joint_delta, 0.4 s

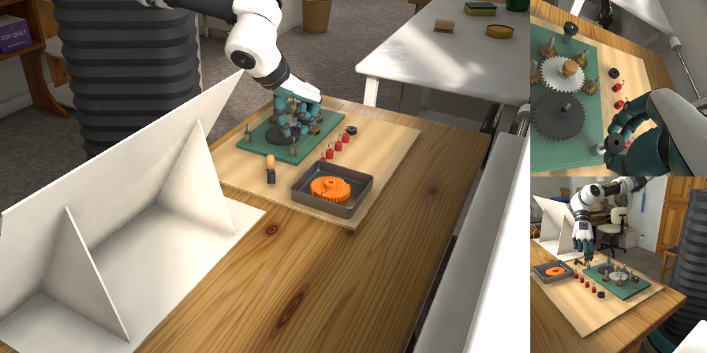R joints 5 52 65 85 -57 -60, 393 -553 82, 0 0 -100, 88 47 0, 17, tips 15 31 124, 24 63 125, 5 63 125, -10 43 56, -22 42 51. Torso joints 427. Base. Camera 305 -1421 550, 3 83 -56, 100 -3 1

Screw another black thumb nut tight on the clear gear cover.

R502498499497499501486t501515495i499491497m501494498r500500500l501499501 B500500500
